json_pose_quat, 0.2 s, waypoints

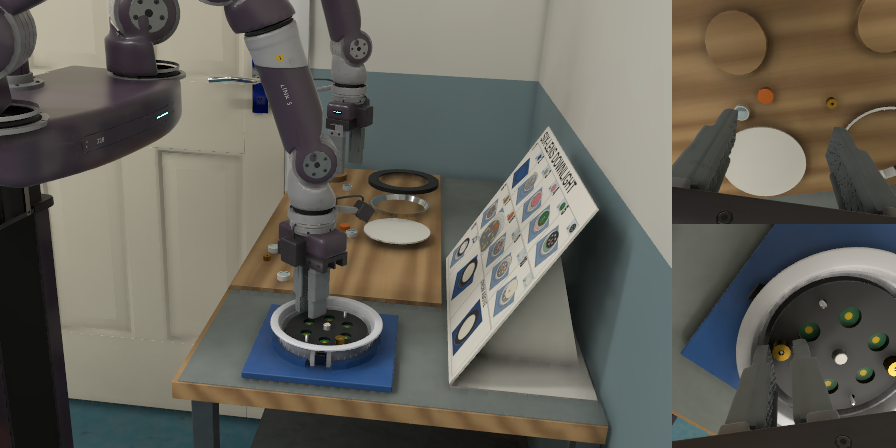R 430 -19 50, 1 0 -100, 87 -49 0, 17. L 360 418 140, 1 -1 -100, 18 98 -1, 72. Base. Camera 718 -951 553, -25 90 -36, 96 28 4
{"right": {"position": [0.430, -0.019, 0.050], "rotation": [0.001, 0.864, 0.504, 0.003], "gripper": 0.017}, "left": {"position": [0.360, 0.418, 0.140], "rotation": [0.003, 0.092, 0.996, -0.005], "gripper": 0.072}, "base": [0.000, 0.000, 0.000]}

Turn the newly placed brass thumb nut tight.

{"right": {"position": [0.433, -0.020, 0.050], "rotation": [0.000, 0.713, 0.701, 0.002]}, "left": {"position": [0.359, 0.418, 0.140], "rotation": [0.003, 0.092, 0.996, -0.004]}}
